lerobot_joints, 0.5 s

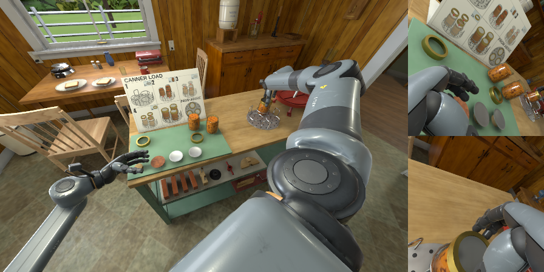R joints 74 93 -114 57 103 -32 39, 478 -813 104, -2 0 -100, 58 -82 -1, 78, tips 17 0 124, 28 94 125, 6 94 124, -13 40 66. L joints 26 39 -42 87 -58 46 -164, 500 -34 105, -47 -88 -11, -85 42 32, 88, tips 17 5 123, 28 -99 124, 6 -100 125, -17 -99 121. Torso joints 608. Base. Head -37 46. Camera 115 -49 564, 55 -42 -72, -60 -80 0
{"right_j1.pos": 74.3, "right_j2.pos": 93.3, "right_j3.pos": -114.4, "right_j4.pos": 57.3, "right_j5.pos": 102.7, "right_j6.pos": -31.7, "right_j7.pos": 38.8, "right_grip.pos": 81, "right_thumb_x.pos": 17.0, "right_thumb_y.pos": -0.3, "right_thumb_z.pos": 123.8, "right_index_x.pos": 27.9, "right_index_y.pos": 93.8, "right_index_z.pos": 124.6, "right_middle_x.pos": 5.6, "right_middle_y.pos": 94.1, "right_middle_z.pos": 124.1, "right_ring_x.pos": -13.1, "right_ring_y.pos": 40.3, "right_ring_z.pos": 66.4, "left_j1.pos": 25.5, "left_j2.pos": 39.3, "left_j3.pos": -42.0, "left_j4.pos": 86.6, "left_j5.pos": -58.3, "left_j6.pos": 45.5, "left_j7.pos": -163.9, "left_grip.pos": 92, "left_thumb_x.pos": 16.7, "left_thumb_y.pos": 5.5, "left_thumb_z.pos": 123.4, "left_index_x.pos": 28.4, "left_index_y.pos": -99.3, "left_index_z.pos": 124.4, "left_middle_x.pos": 5.6, "left_middle_y.pos": -99.7, "left_middle_z.pos": 124.7, "left_ring_x.pos": -17.2, "left_ring_y.pos": -98.7, "left_ring_z.pos": 121.2, "t1.pos": 608.3, "forward.pos": 0.0, "left.pos": 0.0, "turn_left.pos": 0.0, "pan.pos": -37.0, "tilt.pos": 46.1}

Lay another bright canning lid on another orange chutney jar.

{"right_j1.pos": 79.9, "right_j2.pos": 105.7, "right_j3.pos": -107.6, "right_j4.pos": 73.4, "right_j5.pos": 102.4, "right_j6.pos": -34.3, "right_j7.pos": 19.9, "right_grip.pos": 84, "right_thumb_x.pos": 17.0, "right_thumb_y.pos": -2.3, "right_thumb_z.pos": 123.8, "right_index_x.pos": 27.9, "right_index_y.pos": 95.8, "right_index_z.pos": 124.6, "right_middle_x.pos": 5.6, "right_middle_y.pos": 94.8, "right_middle_z.pos": 124.1, "right_ring_x.pos": -13.1, "right_ring_y.pos": 40.2, "right_ring_z.pos": 66.5, "left_j1.pos": 25.5, "left_j2.pos": 39.3, "left_j3.pos": -42.0, "left_j4.pos": 86.6, "left_j5.pos": -58.3, "left_j6.pos": 45.6, "left_j7.pos": -163.9, "left_grip.pos": 92, "left_thumb_x.pos": 16.8, "left_thumb_y.pos": 5.5, "left_thumb_z.pos": 123.4, "left_index_x.pos": 28.2, "left_index_y.pos": -99.1, "left_index_z.pos": 124.5, "left_middle_x.pos": 5.6, "left_middle_y.pos": -99.4, "left_middle_z.pos": 124.4, "left_ring_x.pos": -17.0, "left_ring_y.pos": -98.1, "left_ring_z.pos": 121.2, "t1.pos": 608.2, "forward.pos": 0.0, "left.pos": 0.0, "turn_left.pos": 0.0, "pan.pos": -36.9, "tilt.pos": 46.1}
